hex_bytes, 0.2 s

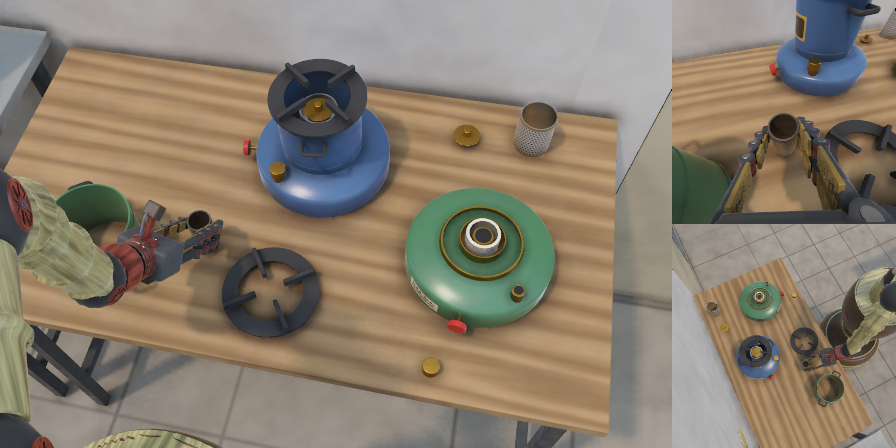R -290 1081 629, 33 67 67, 90 0 -44, 41. Camera 1151, -4 86 50, 100 5 0

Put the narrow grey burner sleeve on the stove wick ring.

93198C7AC7C380584AC19
